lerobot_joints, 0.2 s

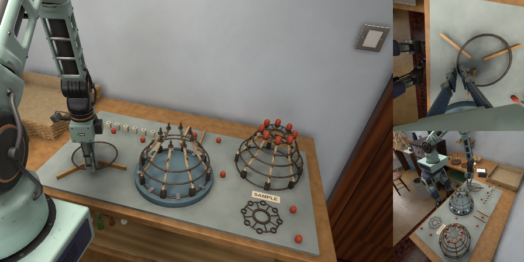R joints -15 48 2 117 -4 15 88, 425 122 55, 0 0 -100, 92 38 0, 14. Torso joints 424. Base. Camera -164 -320 686, 81 15 -57, 23 -97 8
{"j1.pos": -15.3, "j2.pos": 48.0, "j3.pos": 2.0, "j4.pos": 117.0, "j5.pos": -4.4, "j6.pos": 15.3, "j7.pos": 88.3, "grip.pos": 10, "t1.pos": 423.6, "forward.pos": 0.0, "left.pos": 0.0, "turn_left.pos": 0.0}

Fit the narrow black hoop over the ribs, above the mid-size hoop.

{"j1.pos": -15.4, "j2.pos": 49.7, "j3.pos": 1.7, "j4.pos": 116.5, "j5.pos": -4.3, "j6.pos": 14.0, "j7.pos": 88.2, "grip.pos": 10, "t1.pos": 423.7, "forward.pos": 0.0, "left.pos": -0.1, "turn_left.pos": 0.0}
